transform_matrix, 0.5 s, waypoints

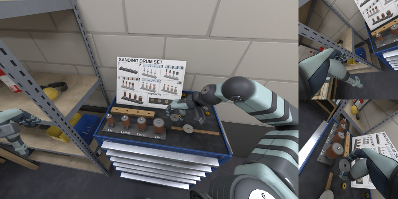R 385 -273 130, 1 1 -100, 84 54 1, 37, tips 13 14 104, 20 63 105, 5 63 105, -8 36 49. L 399 197 273, 1 -1 -100, -100 0 -1, 81, tips 13 10 103, 18 -89 104, 3 -89 105, -11 -90 102. Base. Camera 129 -34 549, 67 -29 -68, -39 -92 0
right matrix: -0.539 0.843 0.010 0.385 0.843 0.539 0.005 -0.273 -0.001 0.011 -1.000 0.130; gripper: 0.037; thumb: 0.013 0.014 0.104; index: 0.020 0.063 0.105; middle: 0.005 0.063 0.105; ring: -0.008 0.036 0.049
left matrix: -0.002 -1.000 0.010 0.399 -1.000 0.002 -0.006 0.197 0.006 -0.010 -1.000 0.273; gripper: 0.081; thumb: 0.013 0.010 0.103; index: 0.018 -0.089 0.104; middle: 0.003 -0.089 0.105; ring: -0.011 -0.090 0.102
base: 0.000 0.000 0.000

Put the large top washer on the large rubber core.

right matrix: -0.745 0.667 0.012 0.436 0.668 0.744 0.009 -0.169 -0.003 0.015 -1.000 0.153; gripper: 0.022; thumb: 0.013 0.022 0.103; index: 0.020 0.060 0.105; middle: 0.005 0.059 0.104; ring: -0.008 0.035 0.050
left matrix: 0.000 -1.000 -0.002 0.398 -1.000 0.000 0.000 0.197 0.000 0.002 -1.000 0.273
